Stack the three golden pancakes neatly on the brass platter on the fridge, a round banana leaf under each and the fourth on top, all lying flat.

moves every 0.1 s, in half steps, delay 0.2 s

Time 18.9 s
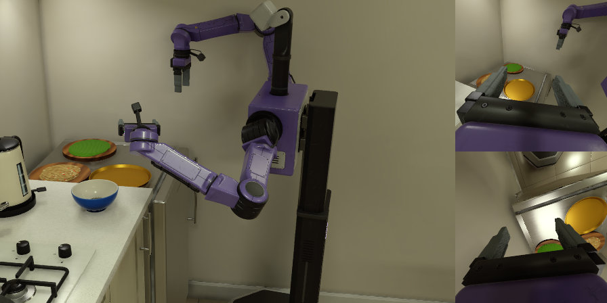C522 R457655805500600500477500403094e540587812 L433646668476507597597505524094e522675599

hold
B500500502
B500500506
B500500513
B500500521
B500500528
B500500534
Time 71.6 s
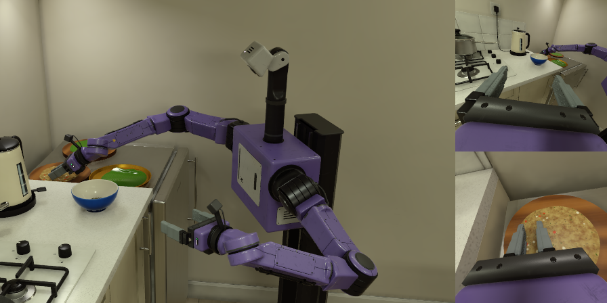C522 R339723729417556501501500600024e457675767 L476670556427507568568505573094e588698546

R500506500500500498497
hold
R500504500500500498497
hold
R500504502500500498497
hold
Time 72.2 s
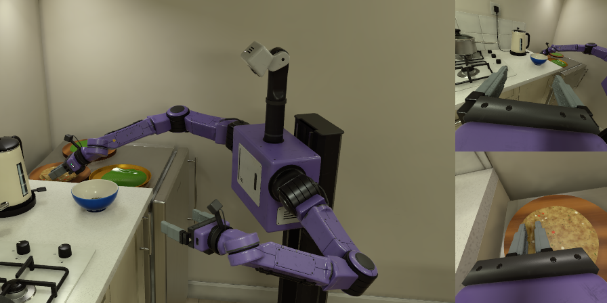C522 R340723728417556501501500600018e457675767 L476670556427507568568505573094e588698546

R500504502500502500497
hold
R498504500500500500497
hold
R498504500500500498497
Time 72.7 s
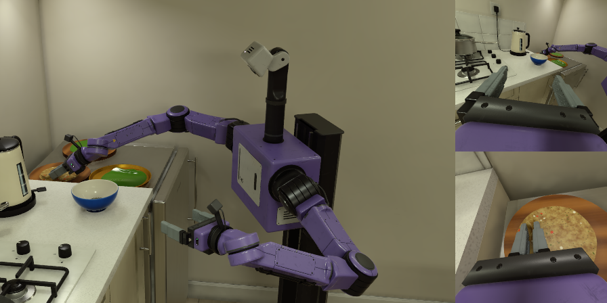C522 R340723729417556502502500600013e457675767 L476670556427507568568505573094e588698546

hold
R500504502500500498497
R500504502500500500500
hold
hold
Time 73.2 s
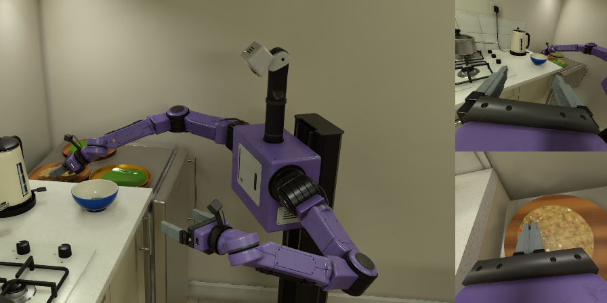C522 R340723728417556501502500600003e457675767 L476670556427507568568505573094e588698546

hold
R500494502500500498509
R500480504
R499454510
R499428518
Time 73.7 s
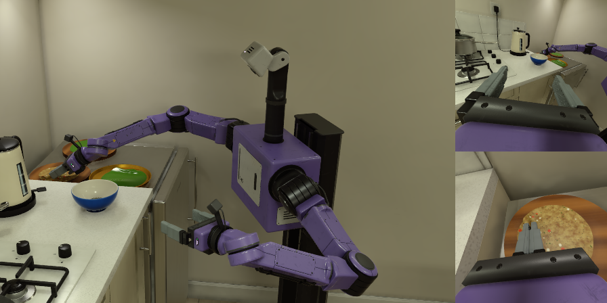C522 R340723729417556501502500600003e457675767 L476670556427507568568505573094e588698546

R502402526
R507386534
R526386544
R548398550500502500500
R581430554500504498500
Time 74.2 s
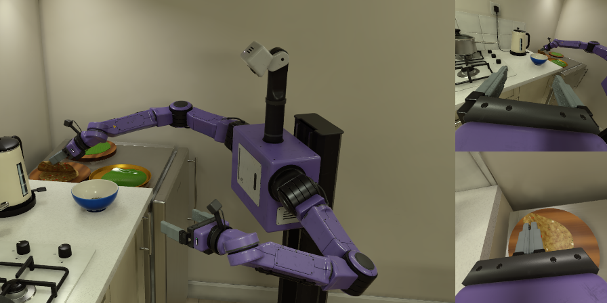C522 R340707733417556501501500600003e460670770 L476670556427507568568505573094e588698546

R605460554500504496500
R619486553500504496500
R625498552500504496500
R626504550500506494500
R626504550
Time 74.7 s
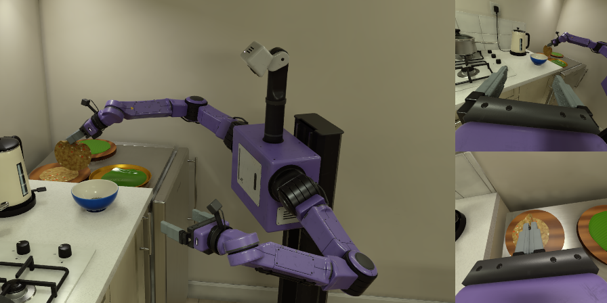C522 R357692744418557503504500600003e475670784 L476670556427507568568505573094e588698546

R626504550500506494500
R624504550e611548533
R620504549502506494500e610546525
R610504545
R585502533502504496500
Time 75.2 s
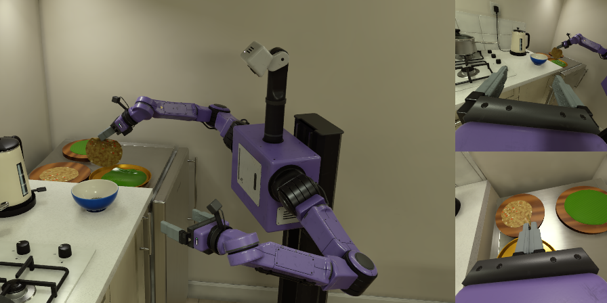C522 R385693755420559505507501600003e498681795 L476670556427507568569505573094e588698546

R558502523
R529502512500502498500
hold
R502502502
hold
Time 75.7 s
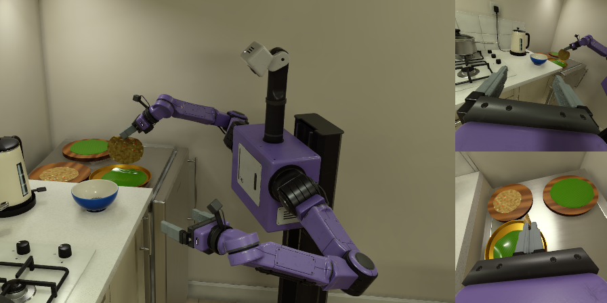C522 R402693762421561507509500600003e514688797 L476670556427507568568505573094e588698546

hold
hold
hold
hold
R499504490
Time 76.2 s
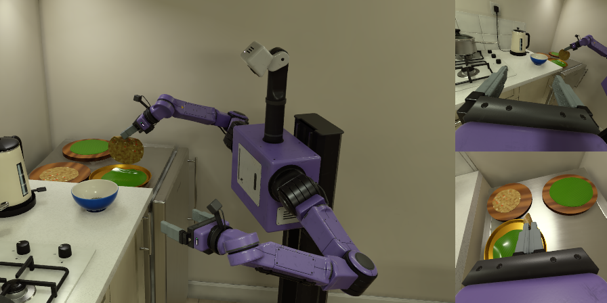C522 R402693762422562508509500600003e514688797 L476670556427507568568505573094e588698546

R500512480
R499524462
R496536450
R495544442
R495550440
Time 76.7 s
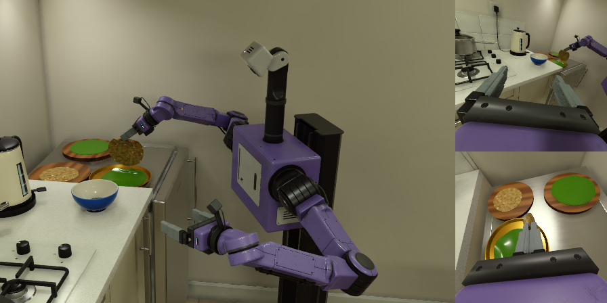C522 R402695759422562508510500600003e513687797 L476670556427507568568505573094e588698546

R495552440
R495554442
R496556444
R496556444
R496558444
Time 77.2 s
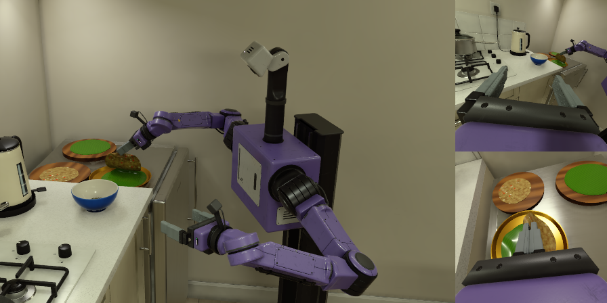C522 R401706746421561508510500600003e507685796 L476670556427507568568505573094e588698546

R496556446
R496556452
R497552458
R498542472
R499530484
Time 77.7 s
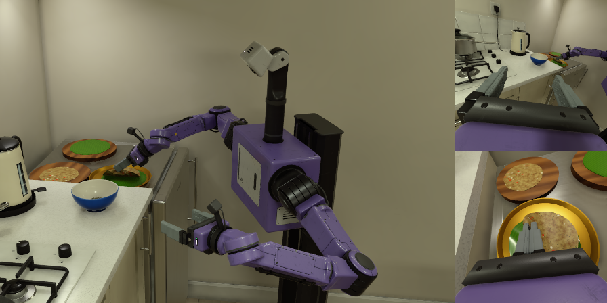C522 R400718734421561508510500600003e497681795 L476670556427507568568505573094e588698546

R502516494
hold
hold
R500500500
hold
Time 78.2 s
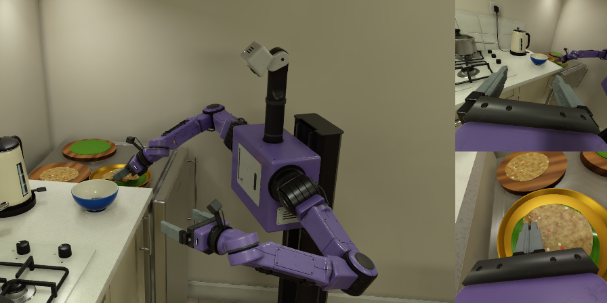C522 R400725731421561508509500600003e492680793 L476670556427507568568505573094e588698546

R500500500500500502525
hold
R500500500
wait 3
R500488500500500500491
R498472504
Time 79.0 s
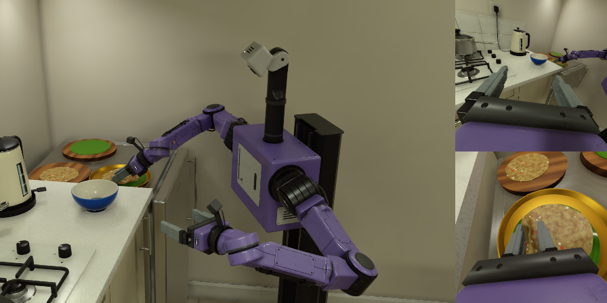C522 R400725730421561508509500600028e492680793 L476670556427507568568505573094e588698546

R493452517500502500500
R485440537500506500500
R472454571500510500500
R460476600500514502500
R451494618500516502500
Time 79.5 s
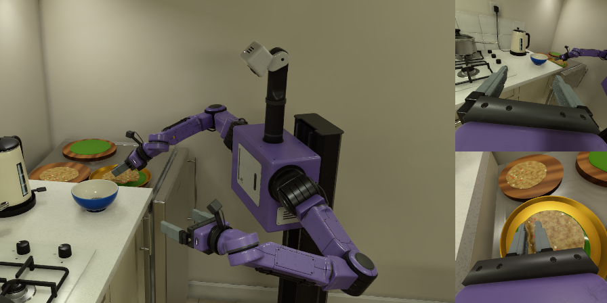C522 R398718733421561508511500599019e494680794 L476670556427507568568505573094e588698546

R450500626500516502500
R450500626500516504500
R452500624502516504500
R452500624502518504500
R452500624502518502500e496492500
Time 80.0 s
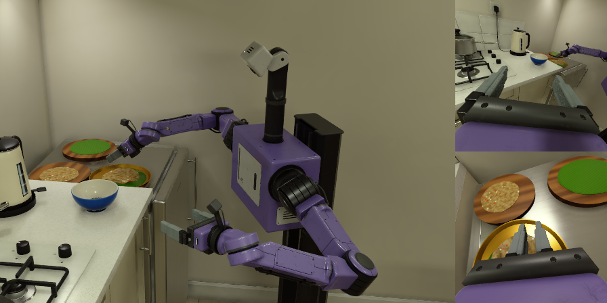C522 R388715757422560517522500598019e501683795 L476670556427507568568505573094e588698546

R450502624500516502500
R450502624500516504500
R450500624500516504500
R452500624502518504500
R452498624502518504500
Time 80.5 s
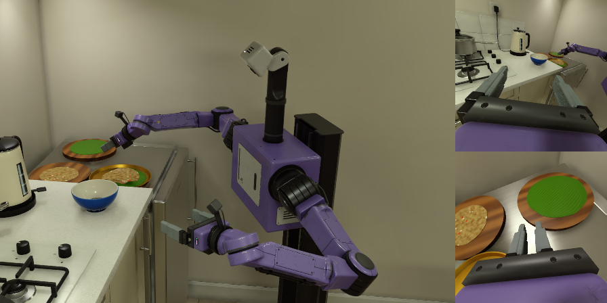C522 R378715785424558527534500594019e500683795 L476670556427507568568505573094e588698546

R452500622502518504500
R453498618502516502500
R455502610502514502500
R461512587500512502500
R469526559
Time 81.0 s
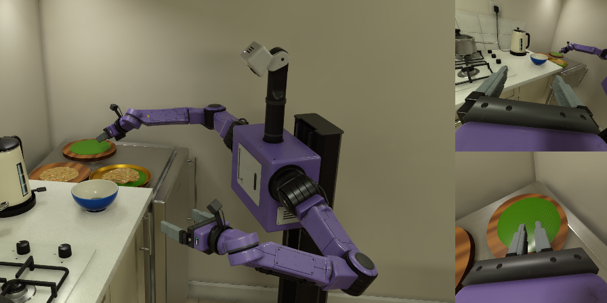C522 R367716812427557537545500589019e491679793 L476670556427507568568505573094e588698546

R478532532502504502500
R485532515
R492522505
hold
hold
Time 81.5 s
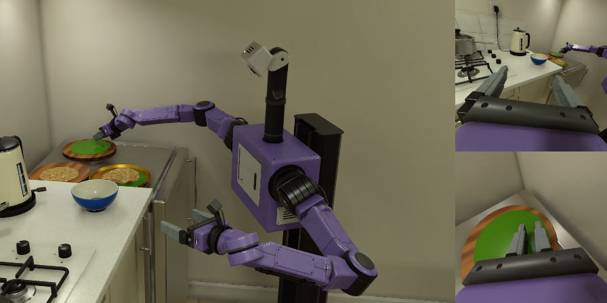C522 R361720825428556542550500586019e482676789 L476670556427507568568505573094e588698546

R500500500
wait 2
R500502498
R502506498
R502508498
R500508500
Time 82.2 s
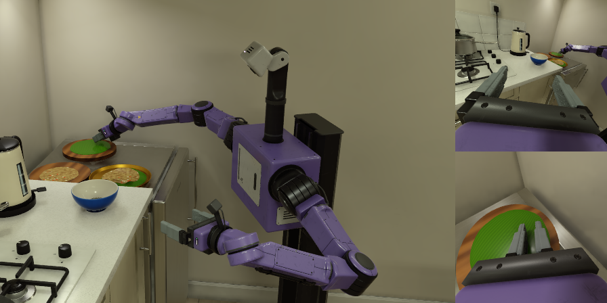C522 R360722825428555542550500586019e481676788 L476670556427507568568505573094e588698546

R500508500
R500508500
R500508500
R500500500
hold
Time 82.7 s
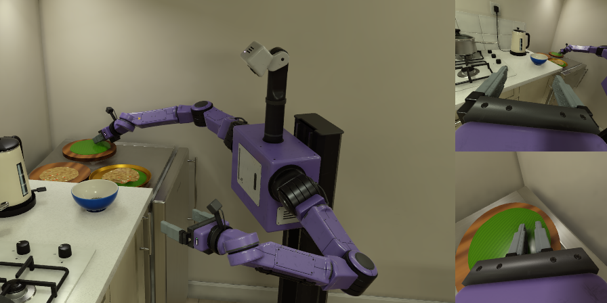C522 R360723825428555542550500586019e481676788 L476670556427507568568505573094e588698546

hold
hold
hold
hold
R500502500
hold
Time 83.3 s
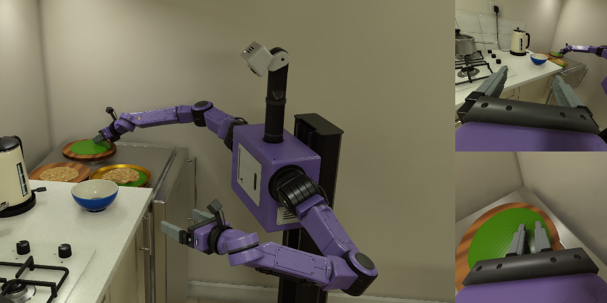C522 R360723825428555542550500586019e481676788 L476670556427507568568505573094e588698546

R500504500
hold
hold
R500504500498500500497
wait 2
R500504500500502498497
hold
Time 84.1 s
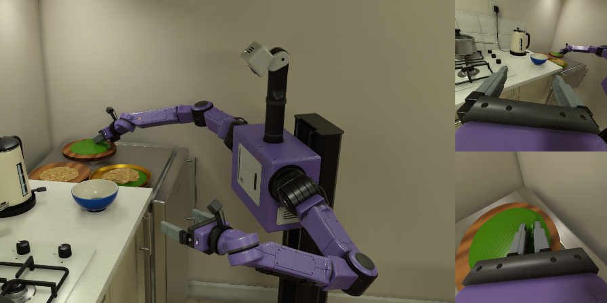C522 R360723825428555542550501586016e481676788 L476670556427507568568505573094e588698546

R500504500500500498497
hold
R500502502500500500497
hold
R500504502500500500497
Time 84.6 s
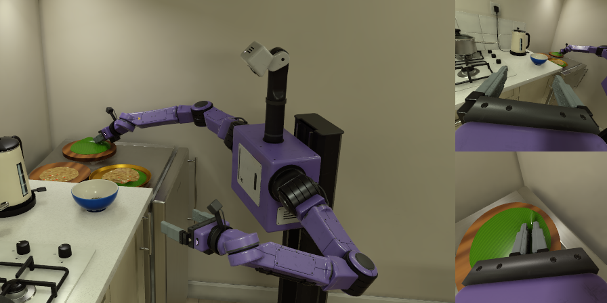C522 R360723825428555542551500586007e481676788 L476670556427507568568505573094e588698546

hold
hold
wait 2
R500492500
R498478500
R496454494
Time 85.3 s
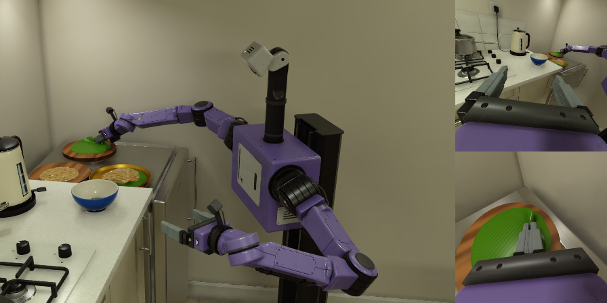C522 R360723825428555542550500586002e481676788 L476670556427507568568505573094e588698546

R491430485
R488406475
R483386469
R483378465
R487378457
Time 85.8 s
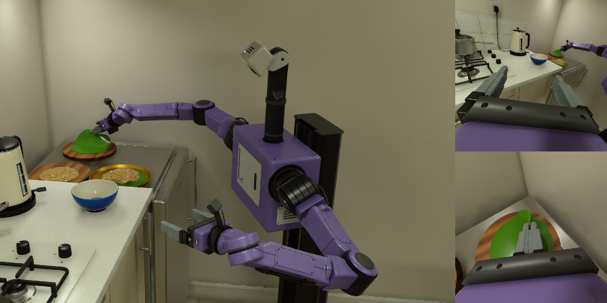C522 R359710822428555542551500586002e481675788 L476670556427507568568505573094e588698546

R499394436500498500500
R513416415500496498500
R530446395498494498500
R539472385498492498500
R544492378498492498500
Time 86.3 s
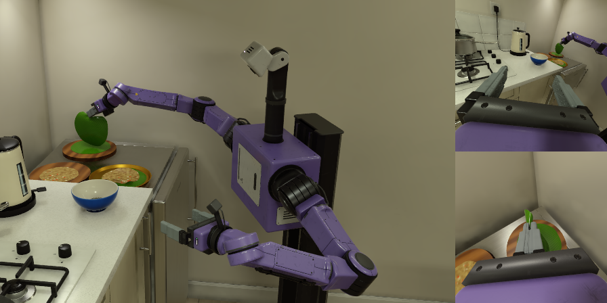C522 R358687809428556541549500587002e480671787 L476670556427507568568505573094e588698546

R548500376500492496500
R548504376500492496500
R550502374498492496500
R550504376498492496500
R550502376498492496500
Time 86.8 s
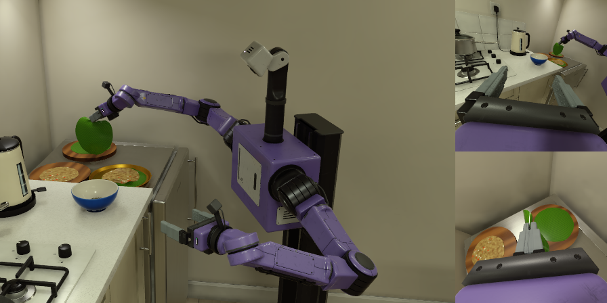C522 R368685782426557536544500590002e485673790 L476670556427507568568505573094e588698546

R548504374498490496500
R548504374498490496500
R548504374498490496500
R550504374500492496500
R550504374500492496500
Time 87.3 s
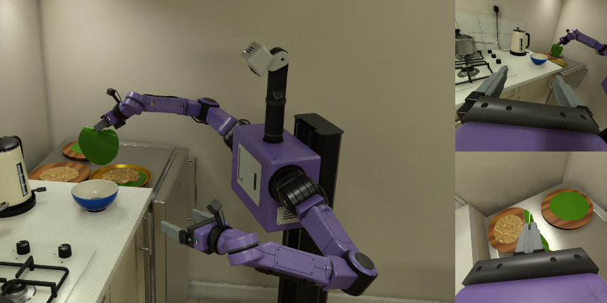C522 R379685755425559530538500593002e484672790 L476670556427507568568505573094e588698546

R550504376500492496500
R547502382498492498500
R542502394498492498500e461470467
R532502419498494498500
R522502444
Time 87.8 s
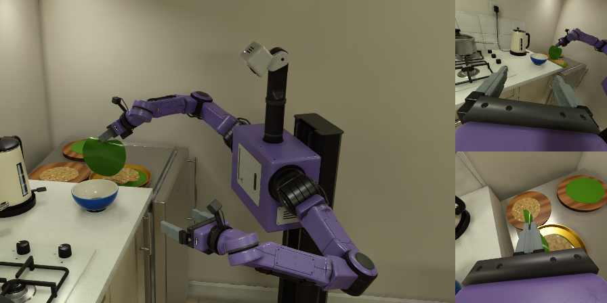C522 R389685728425561526532500595002e477665784 L476670556427507568568505573094e588698546

R512500471
R505500488500498498500
hold
hold
hold
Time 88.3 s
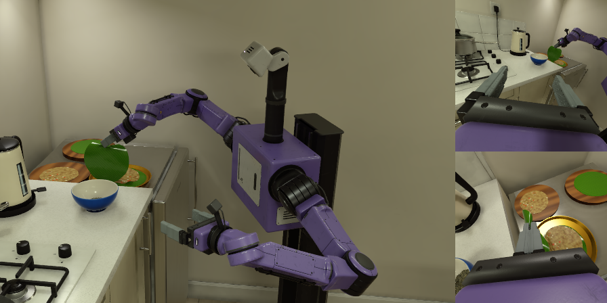C522 R393685719425562524530500595002e472661780 L476670556427507568568505573094e588698546

hold
R505508508
R512516519500498502500
R519528535
R524538550
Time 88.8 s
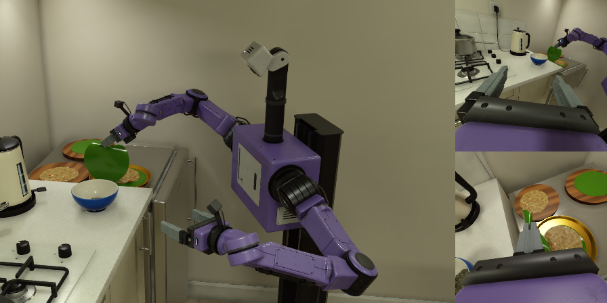C522 R393686719425562524530500595002e472661780 L476670556427507568568505573094e588698546

R525548558
R525554560
R521556561
R521558559
R519558559
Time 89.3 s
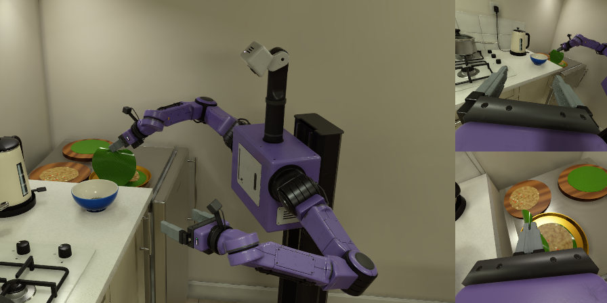C522 R398695730424561523529500596002e482671788 L476670556427507568568505573094e588698546

R519558557
R519560557
R517560557
R516562555
R516562553
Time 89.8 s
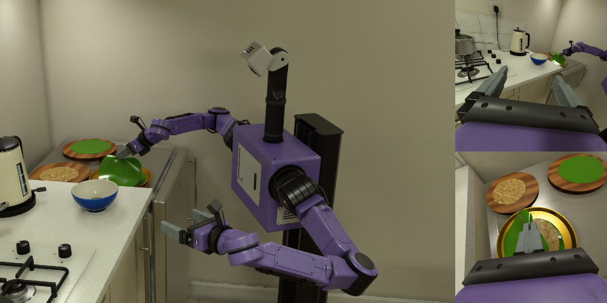C522 R403708743424561523529500596002e496683794 L476670556427507568568505573094e588698546

R516560547
R513554541
R510544527
R505532516
R502518506
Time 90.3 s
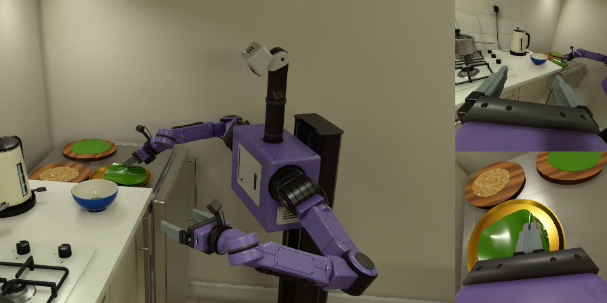C522 R406721754424561523529500596002e510691796 L476670556427507568568505573094e588698546

R500508502
hold
hold
hold
hold
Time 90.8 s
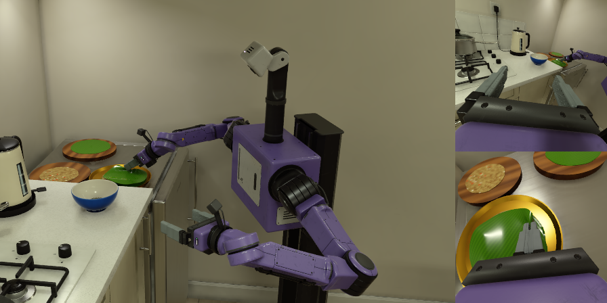C522 R406724755424561523529500596002e513693796 L476670556427507568568505573094e588698546

R498488494
R495474486
R492452471
R487436457
R483426443
R481424437
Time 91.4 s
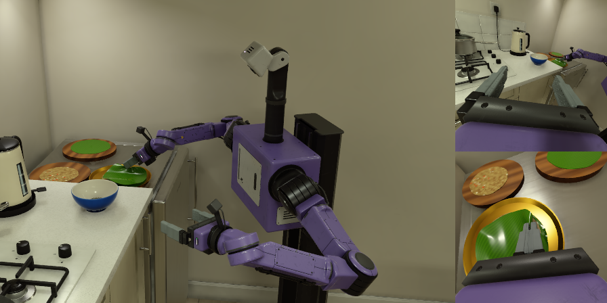C522 R406720753424561523529500596002e510691796 L476670556427507568568505573094e588698546

R481426433
R478426432
R478428432
R478430430
R478432428
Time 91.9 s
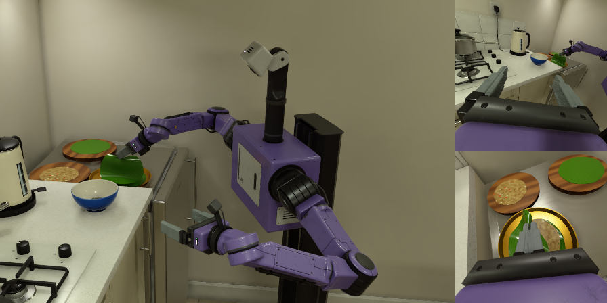C522 R401704740424561523529500596002e493681793 L476670556427507568568505573094e588698546

R478434428
R475436434
R474446450
R477480486
R486516521
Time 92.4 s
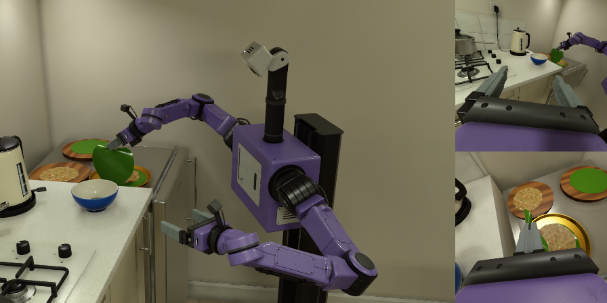C522 R396689724424561523529500596002e477666785 L476670556427507568568505573094e588698546

R498544550
R511554563
R517558567
R519560565
R519562563
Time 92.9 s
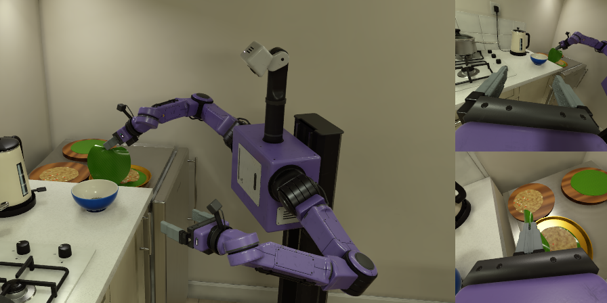C522 R394692728424561523529500596002e479668786 L476670556427507568568505573094e588698546

R519564563500502500500
R519564561
R521564561
R521564559
R519566559e571540512
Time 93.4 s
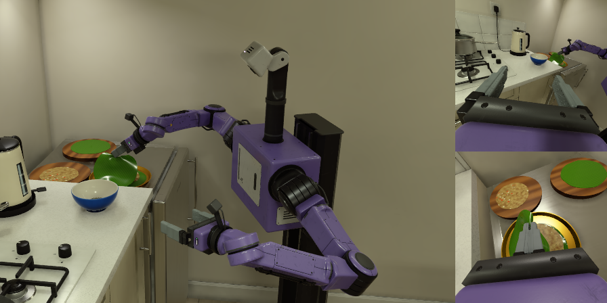C522 R398705742424561523530500596002e493681793 L476670556427507568568505573094e588698546

R516564553e563532507
R514560545e555524506
R510548529e536514503
R505534518
R502520506
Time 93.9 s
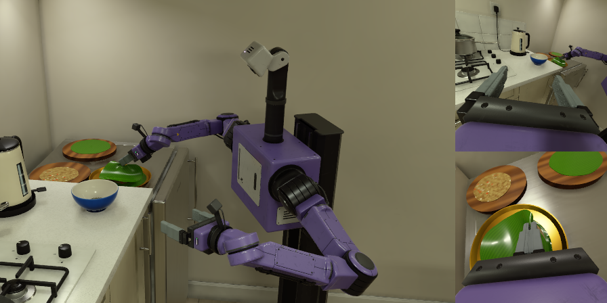C522 R402719754424561523530500595002e507690796 L476670556427507568568505573094e588698546

hold
hold
hold
hold
hold
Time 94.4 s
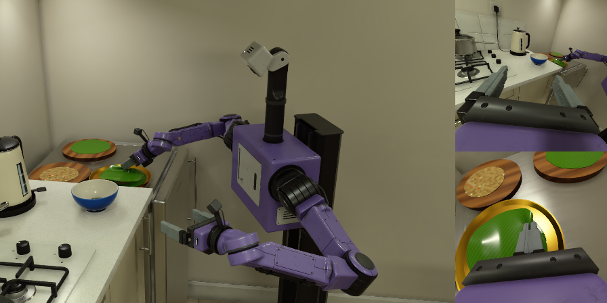C522 R403724756424561524530500595002e510691796 L476670556427507568568505573094e588698546

R500500500500500500526
hold
hold
hold
hold
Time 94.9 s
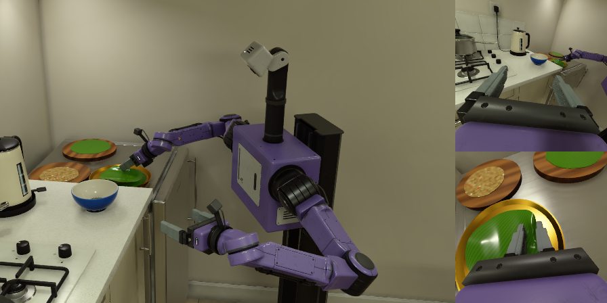C522 R403724756424561524530500595028e510691796 L476670556427507568568505573094e588698546

hold
hold
hold
R500486500500500500496
R496472500
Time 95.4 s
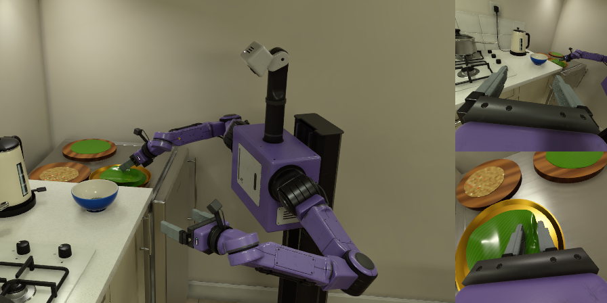C522 R403724756424561524530500595028e510691796 L476670556427507568568505573094e588698546

R481450491500496500500
R458442479500494502500
R427454464500490502500
R400478450500486502500
R383496441500482504500
